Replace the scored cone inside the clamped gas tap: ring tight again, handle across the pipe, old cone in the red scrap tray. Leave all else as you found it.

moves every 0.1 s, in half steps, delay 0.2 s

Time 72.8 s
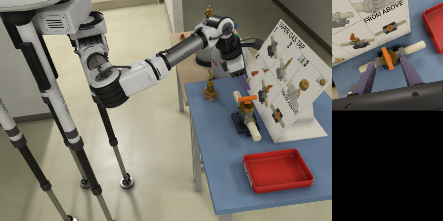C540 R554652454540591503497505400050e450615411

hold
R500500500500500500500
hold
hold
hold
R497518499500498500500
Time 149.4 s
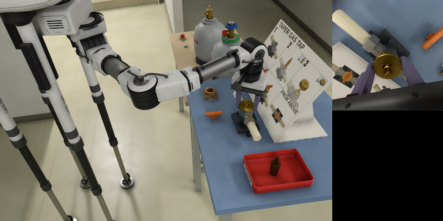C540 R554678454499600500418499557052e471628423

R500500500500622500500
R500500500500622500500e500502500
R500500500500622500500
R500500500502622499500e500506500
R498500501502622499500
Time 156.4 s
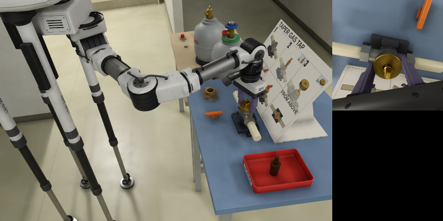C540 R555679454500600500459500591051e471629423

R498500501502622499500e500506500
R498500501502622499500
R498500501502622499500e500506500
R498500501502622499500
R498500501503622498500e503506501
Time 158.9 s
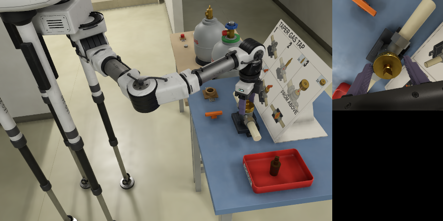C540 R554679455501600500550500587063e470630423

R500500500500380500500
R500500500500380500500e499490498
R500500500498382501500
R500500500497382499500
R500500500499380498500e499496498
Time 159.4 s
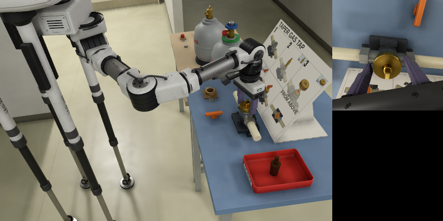C540 R554679455500600501448499585063e470629422

R500500500500380500500
R500500500498382501500e500492500
R501500502498382501500
R502498499499380498500e503492501
R500498500499380498500
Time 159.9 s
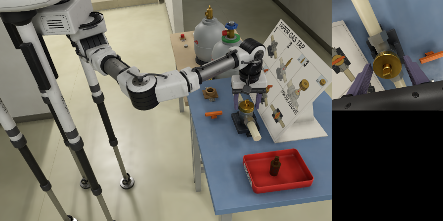C540 R554679455500600501400500507063e470628422

R499500498499380498500
R500502500498380501500e500494500
R500500500498382501500
R500498500497386499460
R500500500500412500460e500500500
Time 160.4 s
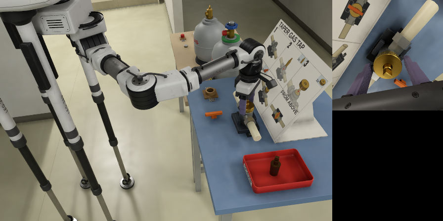C540 R554679455500600500454500411063e470627422

R500502500500444500460
R500500500500474500500
hold
R500500500500498500460
R500500500500500500490
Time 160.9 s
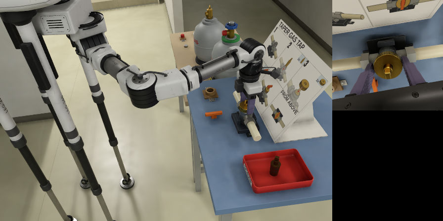C540 R554679455500600500518500402055e470626422

R500500500500500500490
R501500502500500500490
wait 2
R500500500500546500500e500500500
R500500500502592499500
R500500500502614499500e503500501
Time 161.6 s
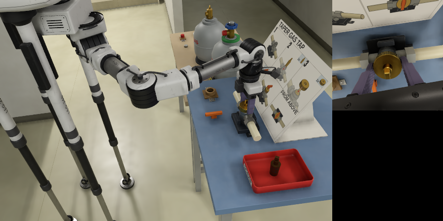C540 R554679454500600500517500402051e470626422

R501500502502614499500
R501500502503616501500e497500499
R501500502504616499500
R501500502503616498500e496504498
R501500502503616498500
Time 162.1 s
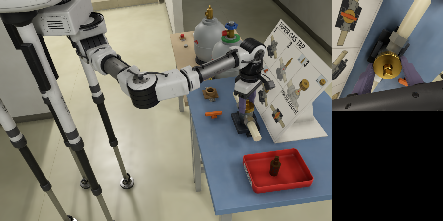C540 R554679454499600499426499432051e470627422

R501500502503614498500e499504498
R501500502503614498500
R501500502501616497500e496504498
R501500502501616497500
R501500502501616497500e496504498
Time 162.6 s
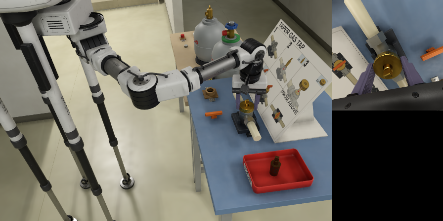C540 R554679454499600500402499517051e471628423

R501500502501616497500
R500500500501616497500e499504498
R500500500501614497500
R500500500502614499500e496504498
R501500502500616500500
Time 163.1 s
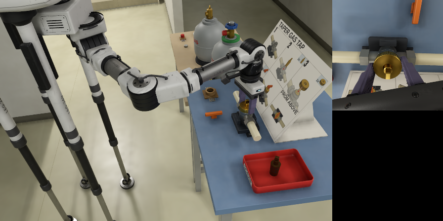C540 R554679454500600500465499594051e471629423

R501500502500616500500e501504502
R501500502502612499500
R500500500500478500500
hold
hold
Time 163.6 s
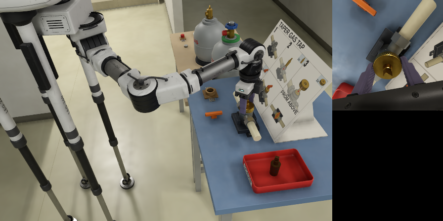C540 R554679455500600500559500581051e470631423

hold
hold
R500500500500538500500e500498500
R500500500500578500500
R502500499500602500500e501502502
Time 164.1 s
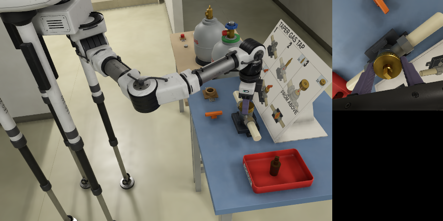C540 R554679455500600500536500593051e470631423

R502500499502598499500
R500500500502568499500
R499500503500530500500
hold
R500500500
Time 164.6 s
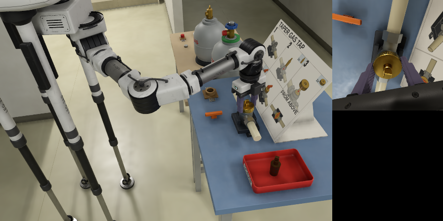C540 R555679454500600500586500551051e471632423

R500500500501504502513
hold
R500500500500504500500
hold
hold
hold
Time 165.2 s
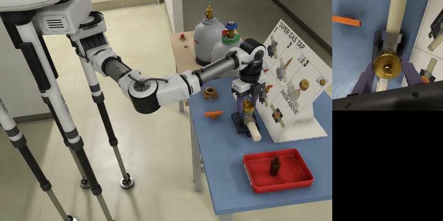C540 R555679455500600500587500549055e471632423

hold
hold
R500486500500476500500
R500470500500448500500e502478499
R500452500500420500500e502468499
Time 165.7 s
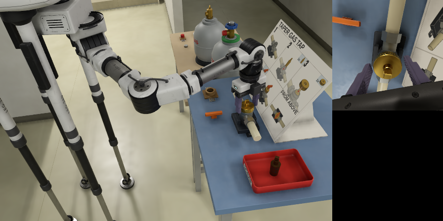C540 R554679455500600500588500548064e471632423

R498446501500404500500e506464501
R493450505497394499500e498466497
R483460507496390498497e489478491
R472474509495388496500e476490483
R466488514494388492500e468498476
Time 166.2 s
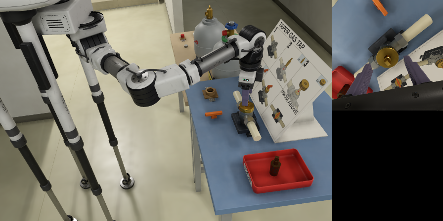C540 R554667455501600499528501596064e471625423

R460498516493390490500e459502472
R458500517493390490500e456508472
R456502518492390491500
R456506518492390491500
R458508517486390490500e455510478
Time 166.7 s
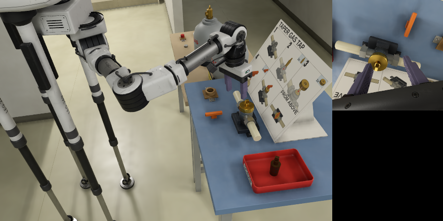C540 R544665459510599499435507576061e462624417

R458510517479392488500e457504481
R459510518477392484500e456502482
R459516518478392486500e449510479
R464520515476392487500e450514481
R468524513475392485492e451518485
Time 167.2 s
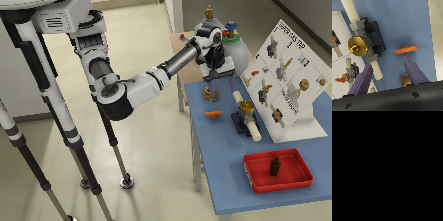C540 R533667464522598499403522488061e451627411

R476532512471394486500e454518486
R481542508467396484483e456516489
R489554505464400483500e459514490
R497556502464404483483e462508490
R501548502470420484500
